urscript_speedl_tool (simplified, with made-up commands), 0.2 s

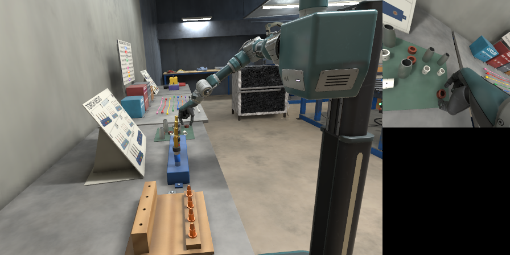R -46 351 1264, -1 100 0, -93 -1 37, 21, tips 15 22 124, 15 72 126, 7 44 74, -10 40 66, -21 39 60. Base. Camera 1180, -2 29 96, 100 5 0

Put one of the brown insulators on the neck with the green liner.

speedl(in_tool([-0.003, -0.001, 0.028, 0.00, 0.00, 0.00]), a=5)
rq_move(200)
set_thumb([0.000, 0.000, 0.000])
set_index([0.000, 0.000, 0.000])
set_middle([0.000, 0.000, 0.000])
set_ring([0.000, 0.000, 0.000])
set_little([0.000, 0.000, 0.000])
set_base([0.000, 0.000, 0.00])
